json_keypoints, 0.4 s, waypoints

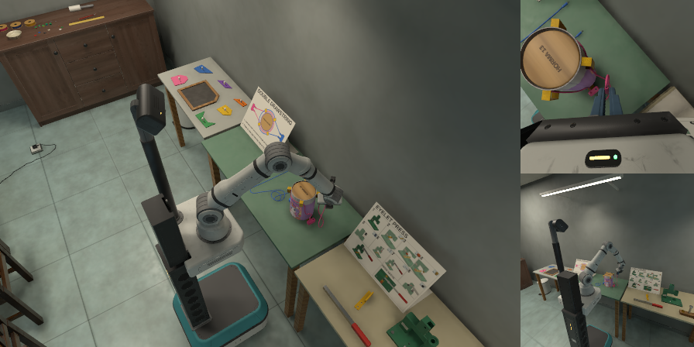R 614 -138 204, 26 38 -89, 82 -57 -1, 7. Base. Camera -224 -936 1718, 33 57 -76, 86 -52 -2
{"arm": {"points": [583.4, -183.7, 311.1, 603.1, -130.7, 204.5, 625.1, -146.1, 204.2]}, "base": [0.0, 0.0, 0.000]}

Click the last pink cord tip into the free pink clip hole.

{"arm": {"points": [577.8, -202.5, 179.8, 586.8, -118.9, 93.6, 606.2, -123.4, 93.5]}}
